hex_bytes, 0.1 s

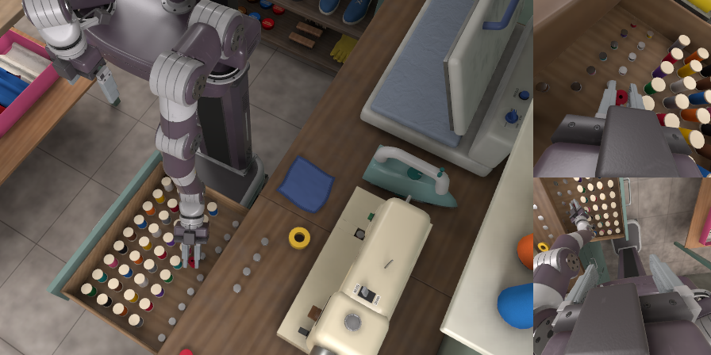R -371 803 594, 0 100 0, -89 0 46, 94. L -217 1321 342, -5 67 -74, -100 -1 6, 23. Camera 2099, 0 91 42, 100 0 0

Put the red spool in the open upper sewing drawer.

8008008008008008000007D47FA833800800800DB6
